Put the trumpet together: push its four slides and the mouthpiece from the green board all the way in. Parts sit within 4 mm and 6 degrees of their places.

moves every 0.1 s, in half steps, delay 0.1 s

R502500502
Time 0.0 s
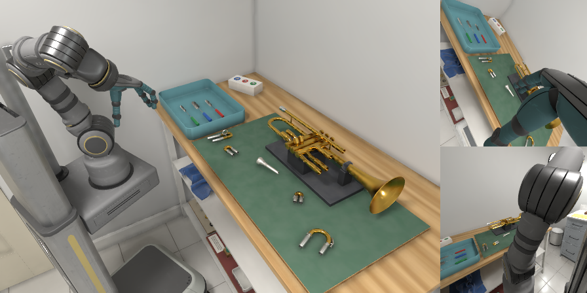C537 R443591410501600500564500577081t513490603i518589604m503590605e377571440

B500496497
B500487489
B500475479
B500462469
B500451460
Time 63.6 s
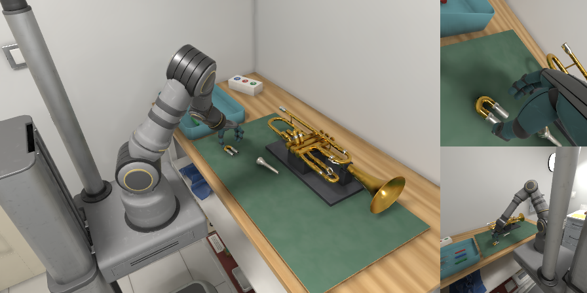C537 R494671485501600500583500556048t513510604i520569605m506570605e479569412

R491548519500494500500i500495500m500495500
R494544513t500504500i500495500m500495500
R497532508t500504500i500495500m500495500
R499520504t500504500i500495500m500495500
Rt500504500i500495500m500495500
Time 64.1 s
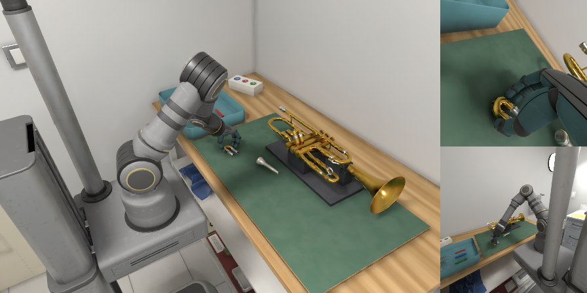C537 R493679488501600500581500559034t513515604i520561605m505563605e484575418

Rt500504500i500495500m500495500
Rt500499500i499500500m500499500
Rt500505499i499498499m500498499
Rt501511498i499496499m500496498
Rt501514497i499494499m500494498
hold
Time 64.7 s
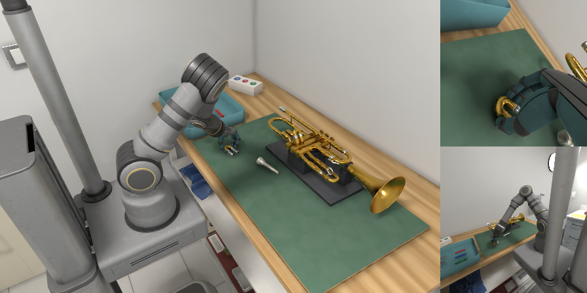C537 R493680489501600500581500559029t513518604i520559605m506560605e485576418

Ri499493498m499493498
hold
hold
Rt502512498i500493499
hold
hold
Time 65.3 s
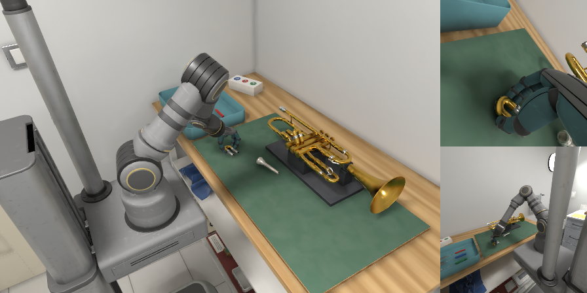C537 R493680489501600500581500559028t513518604i520558605m505559605e485576418

Ri499494499
Rt500513498
Rt500513497
hold
hold
hold
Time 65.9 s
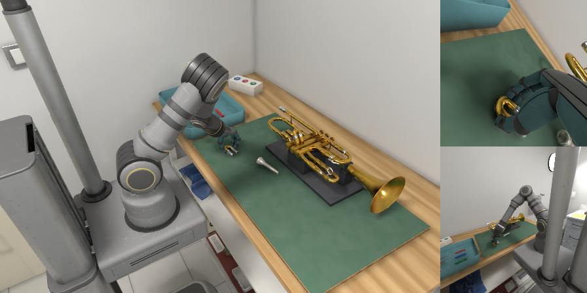C537 R493680489501600500581500559028t513518604i520558605m505559605e485576418

R500496498
R500488498
R500474498
R502462500
R502454500
R502454500
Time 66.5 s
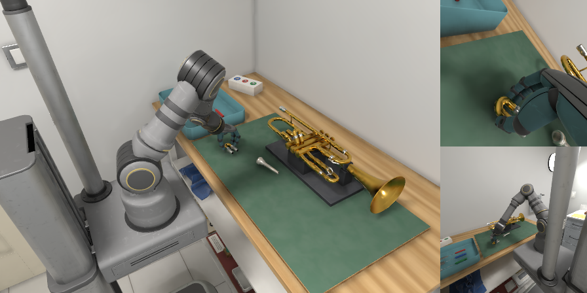C537 R493676488501600500581500559028t513518604i520558605m505559605e483574417

R500462500
R500472498
hold
hold
hold
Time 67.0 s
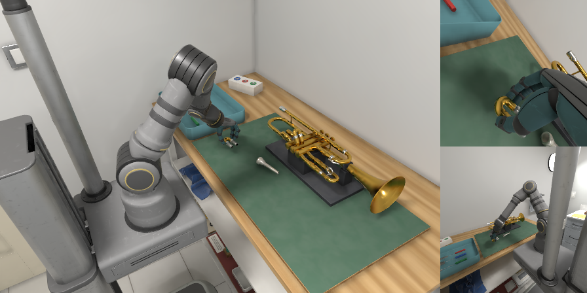C537 R493670488501600500581500559028t513518604i520558605m505559605e479569414

hold
R505480491502502502500e493490483
R513460484502504502500
R548442477504508503500
R586434479503512505500
R627438489503512505500
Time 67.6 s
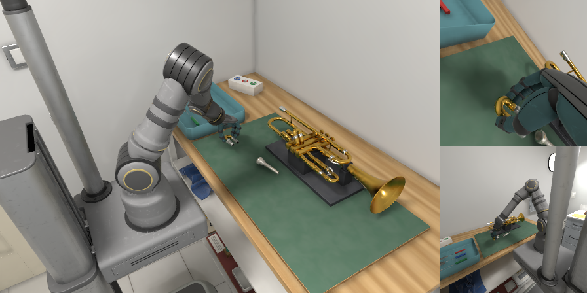C537 R495665487500600500582500557028t513518604i520558605m505559605e477567410

R653446503503512505500
R660458512504510503500e560540479
R652468513504508503500
R629478501
R603486489502504500500
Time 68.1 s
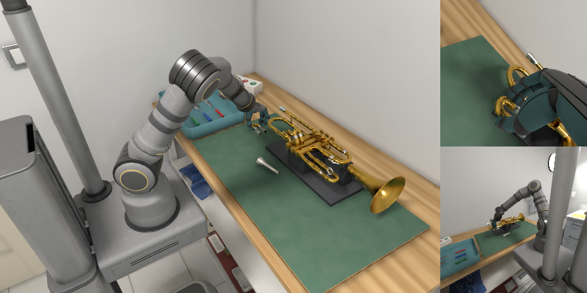C537 R522655487497600503586501551028t513518604i520558605m505559605e483570405

R570492478
R544496474
R521498479
R510498487
hold
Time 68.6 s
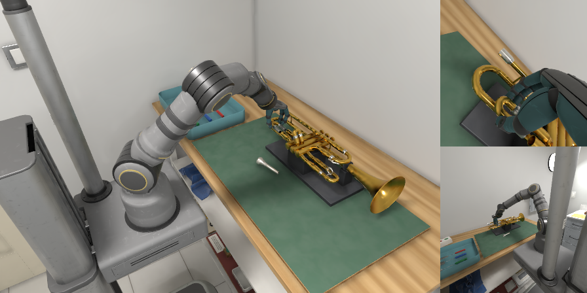C537 R536654484497600504587501549028t513518604i520558605m505559605e487574402

hold
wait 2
R501498496
R501498492500500498500
R503498490
R504498488
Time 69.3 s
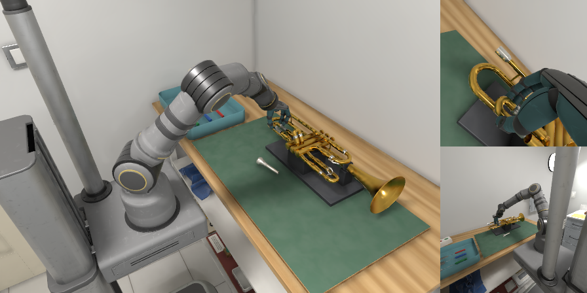C537 R536653483497600504587501549028t513518604i520558605m505559605e487574401

R505498491
R505498493
R505498495
R503498494
R503498492
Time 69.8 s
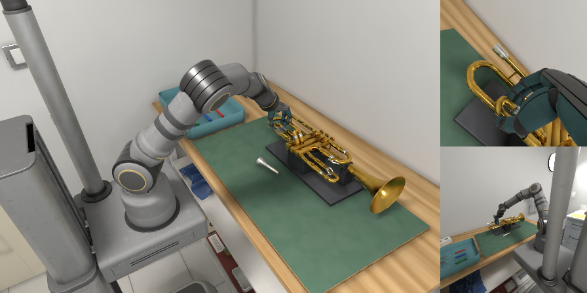C537 R537653482498600504587500549028t513518604i520558605m505559605e486573401

R503500490
R506500489
R506500487
R508498485
R508498485
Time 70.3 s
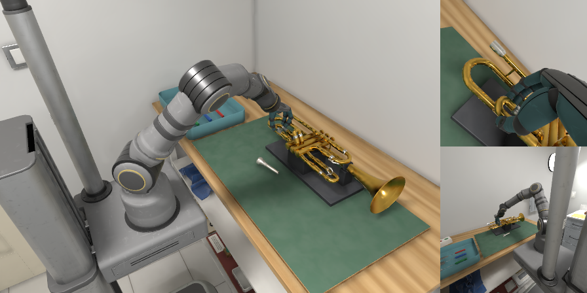C537 R538653480498600504587500549028t513518604i520558605m505559605e486573399

R508498485
R508500487
R508500487
R506500487
R506498489
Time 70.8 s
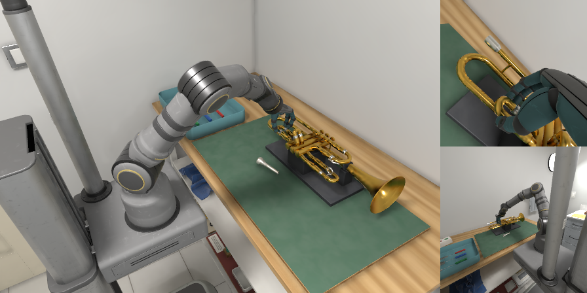C537 R539653477498600504587500549028t513518604i520558605m505559605e486572398

hold
R503498494
Re505504493
R503500496
hold
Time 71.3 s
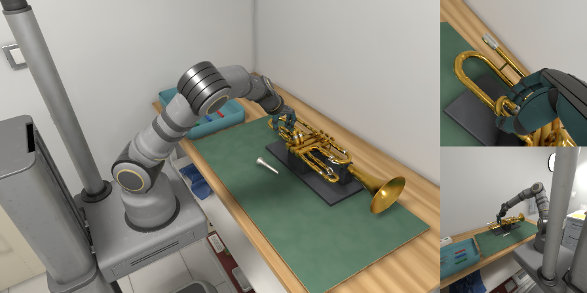C537 R540653476498600504587500549028t513518604i520558605m505559605e486573397

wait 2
Rt501510498i500495499m500495499
R502496498t500503500i500498500m500498500
Rt500499500i500501500m500501500
R500492498t500499500i500501500m500501500
R500480498t500499500i500502500m500502500
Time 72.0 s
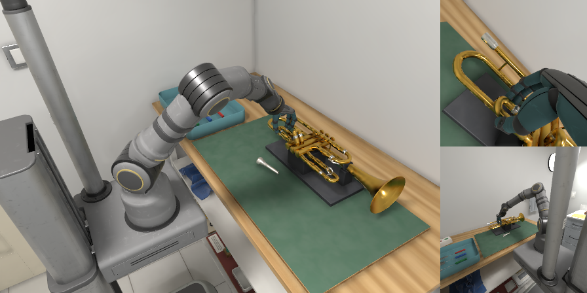C537 R540653476498600504587500549031t514516605i520559606m505560605e486573396

R499468496t500498500i500503500m500503500
R490462488500498500500t500495500i500507500m500506500
R477468476502496500500i500507500
R450486454504492501500t499497500m500504500
R426510430504490503500e428456455
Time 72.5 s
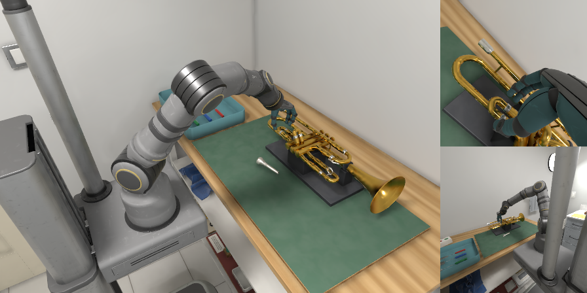C537 R538647474498600504586500550042t513512605i520566606m505566605e483570394

R413538408504488503500e416454455
R414562398504486503500
R442582404505482505500
R476594419505482505500e498502490
R508590447505484507500e550532477
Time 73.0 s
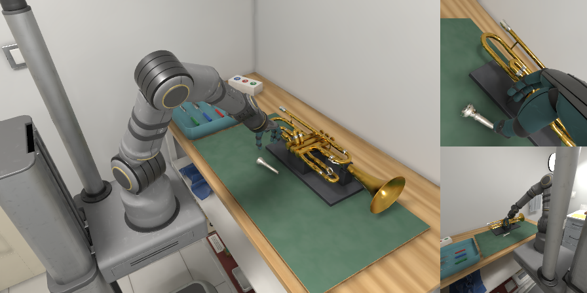C537 R524658455496600507581499559044t513512605i520568606m505568605e469562387

R528580476503486505500e576552469
R531564493e576556469
R526546502e558548476
R516528504e537532485
Re517518493
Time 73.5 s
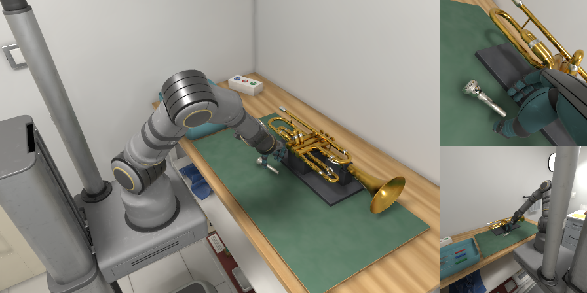C537 R528670453494599509577499564044t513512605i520568606m505568605e481571382

hold
R502500500
hold
hold
R494506515500498500500t500504500i500497500m500497500
R485514530500494500500t500506500i500495500m500495500
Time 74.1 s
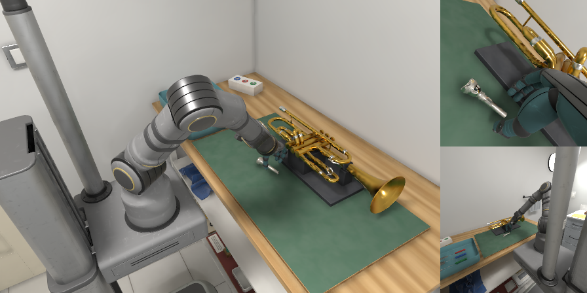C537 R529671453494599508577499564043t513512605i520568606m505568605e482572382

R477526543500492500500t500506500i500495500m500495500
R477534547500492500500t500505500i500494500m500495500
R480534537t500504500i500494500m500495500
R486532526t500504500i500494500m500495500
R492522513500498500500t500504500i500494500m500495500
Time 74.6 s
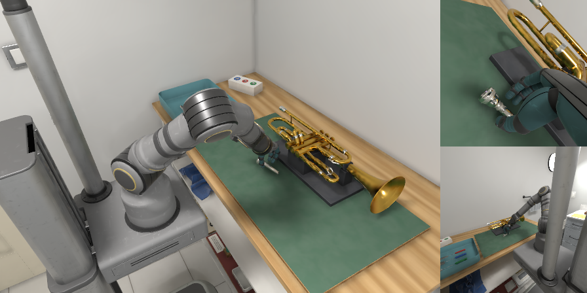C537 R525676460493599508574500567028t513519605i520559606m505560605e489579381

R497514506t500505500i500494500m500495500
Rt500505500i500494500m500495500
Rt500505500i500493500m500495500
Rt500505500i500493500m500495500
R500500500t500505500i500493499m500495500
